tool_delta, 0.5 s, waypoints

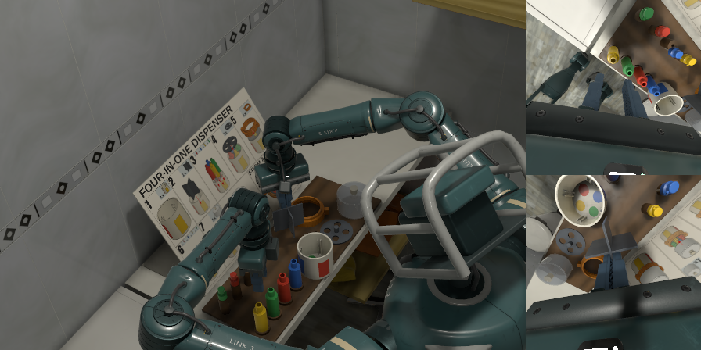R -70 1295 1285, 0 100 0, -95 0 -31, 2. L -125 1273 1054, 0 100 0, 16 0 99, 30. Base. Camera 1450, -6 68 73, 100 9 0

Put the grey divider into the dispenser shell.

R568455502501500573499 L518488540500500458500 B500500500
